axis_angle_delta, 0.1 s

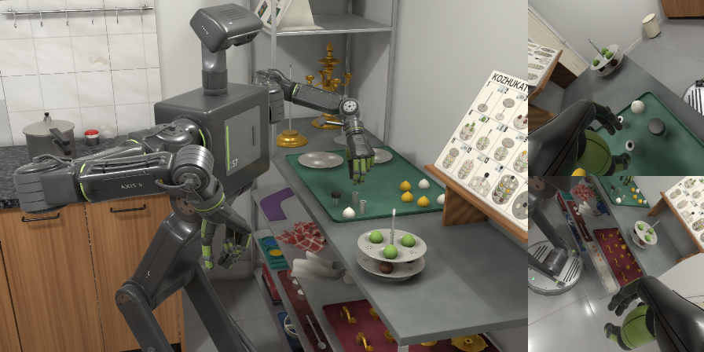R 277 -377 224, -7 -22 -97, 26 94 -23, 18, tips 15 31 124, 23 63 126, 6 63 125, -10 40 66, -21 39 60. L 223 454 93, 3 -4 -100, -67 74 -5, 36, tips 15 -22 125, 24 -72 125, 6 -72 125, -10 -40 66, -21 -39 60. Base. Camera 866 -1184 800, -48 80 -37, 86 51 -1

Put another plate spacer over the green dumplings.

right position: 0.0 0.0 0.0; rotation: 0.99 -0.09 0.08 0.1; gripper: 1.7; thumb: 0.0 0.1 0.0; middle: 0.0 0.0 0.0; ring: 0.0 0.0 0.0; little: 0.0 0.0 0.0
left position: 0.1 0.0 -0.3; rotation: 0.21 0.70 -0.68 0.1; gripper: 3.6; thumb: 0.0 0.0 0.0; index: 0.0 0.0 -0.1; middle: 0.0 0.0 0.0; ring: 0.0 0.0 0.0; little: 0.0 -0.1 0.0
base: 0.0 0.0 0.0
